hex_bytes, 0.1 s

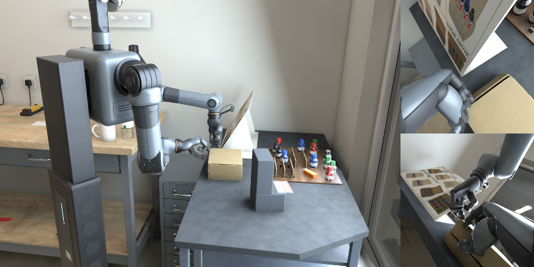R 25 659 1618, 67 72 18, 66 -69 29, 16, tips 17 23 124, 25 67 124, 6 44 75, -13 40 67. L 85 641 1663, -5 74 -67, -7 -67 -74, 0, tips 24 -44 81, 23 -45 123, 6 -44 75, -13 -40 67. Base. Camera 723, 0 33 94, 100 0 0

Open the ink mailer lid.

7F18527C373B7BE7CFCC08008008007FE8117FC800800800800800800800800800800800800FFF800800800800800800800800800800800800800800800
